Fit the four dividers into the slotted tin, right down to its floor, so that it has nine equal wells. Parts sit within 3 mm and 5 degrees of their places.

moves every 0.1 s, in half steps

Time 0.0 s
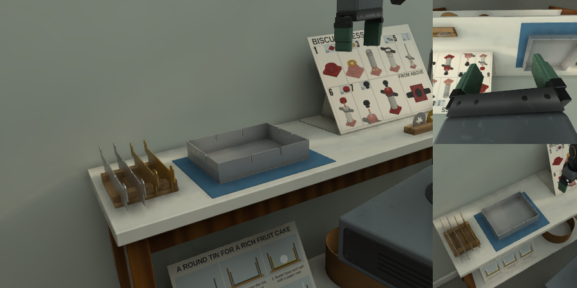C520 R578532470500600500419500442094e594463389

hold
B505500504
B518500514
B532501525
B539501531
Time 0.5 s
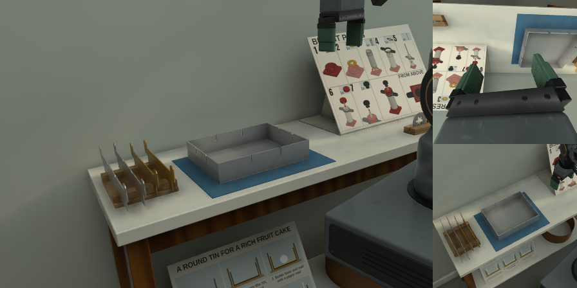C520 R567532476500600500422500438094e589463395

B534501527
B520500515
hold
hold
hold
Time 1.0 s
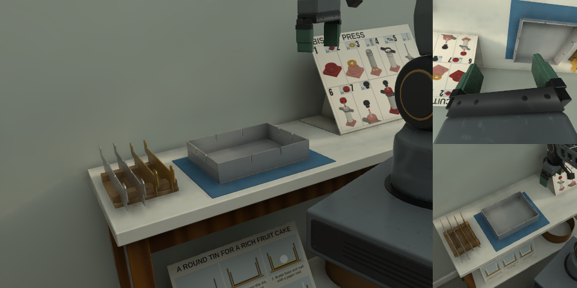C520 R558532480500600500424500435094e582463402

hold
hold
R498500498500500500460
R490504497500500500460
R477508492500502500460
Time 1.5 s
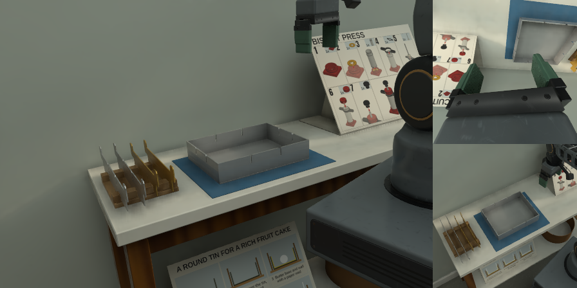C520 R557533480500600500424500435094e582463402

R457514486500504500500
R436522479500504500460
R420528475500504500460
R409530469500506500460
R403532468500506500460
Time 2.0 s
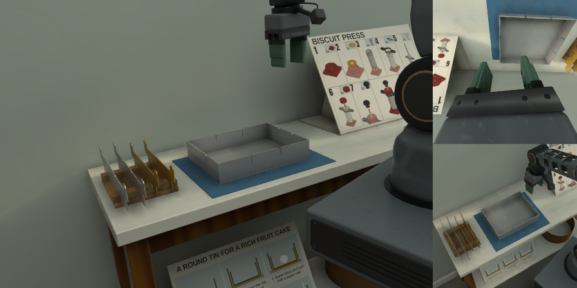C520 R537540473501600500421501439051e578463404

R405534468500506502468
R405534468500506502500
R405532468500506502500
R403532468500506502500
R403534468498506500500
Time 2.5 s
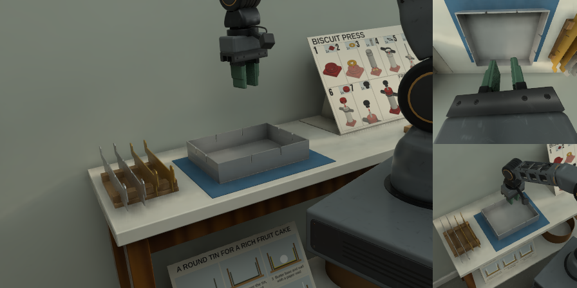C520 R511549464500600500418501443023e567466409

R403534468500508500500
R403534468500508502500
R405532470500506502500
R403532470500506502500
R403534468500506502500
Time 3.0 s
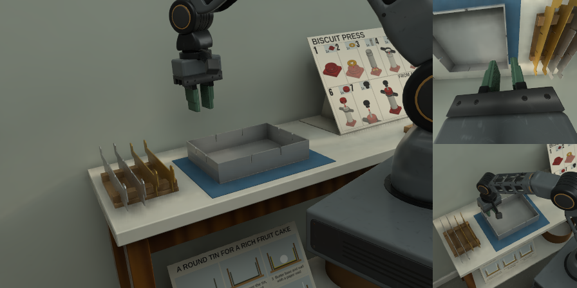C520 R484558456501600500414501449023e551473414

R405534468500506502500
R405532470500506500500
R403534470498506500500
R403534470500506502500
R405534470500506502500
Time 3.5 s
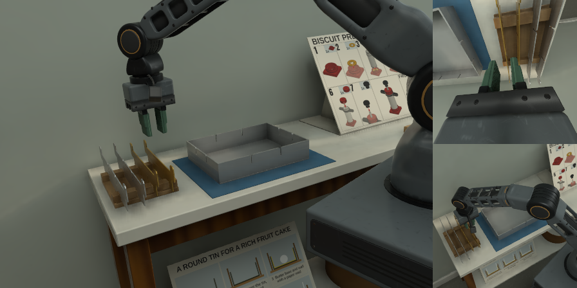C520 R458567447501600500411501454023e532487415

R413538471500506502500
R426546476500506502500
R451546486
R475540494
R492524499
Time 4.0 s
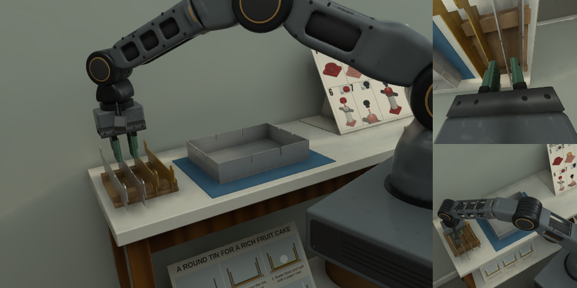C520 R444578443501600500410500457023e520503415

hold
hold
hold
hold
R500514502
R500528504
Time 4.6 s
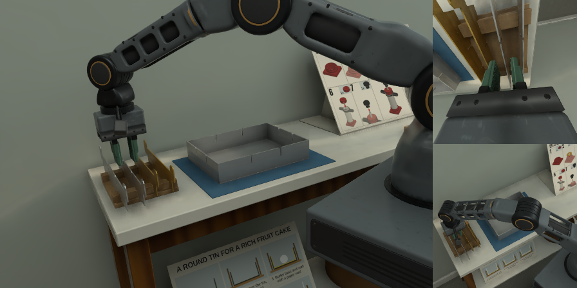C520 R444580443500600500410500457023e519504415

R500538504500502500500
R500536502
R502534500
R500528500
R500516500
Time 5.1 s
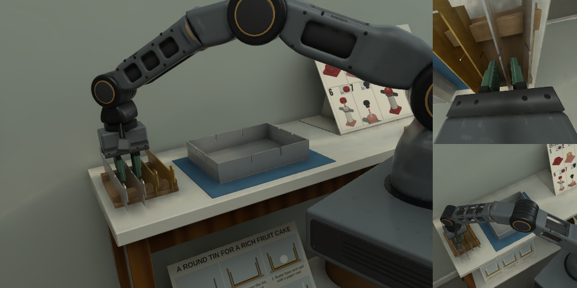C520 R444589443500600500409500458023e518508416

hold
hold
R500500500500500500477
hold
hold
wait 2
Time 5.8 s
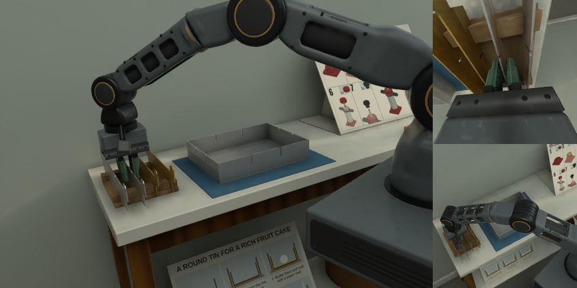C520 R444589443500600500409500458008e518508416

hold
R502496500
R502478500
R500456500
R500432502
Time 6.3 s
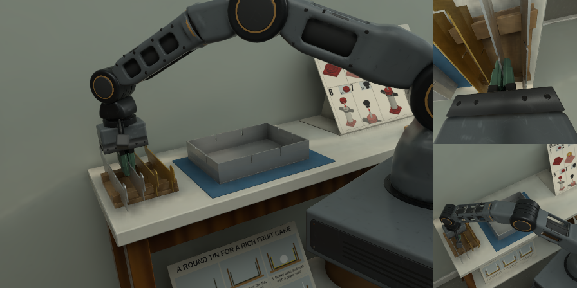C520 R444585443500600500409500457001e518506415

R502414502500498500500
R515414507500490500500
R527428516500482500500
R538456525500474498500
R547484528500468498500
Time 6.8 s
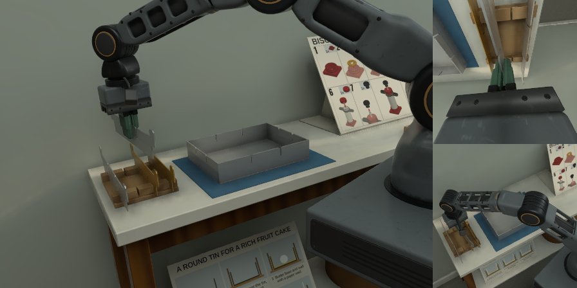C520 R449565446500600500416500446001e525496415

R551498530500464498500
R553500530500464498500
R553502530500464498500
R551502530500464500500
R551500528500464500500
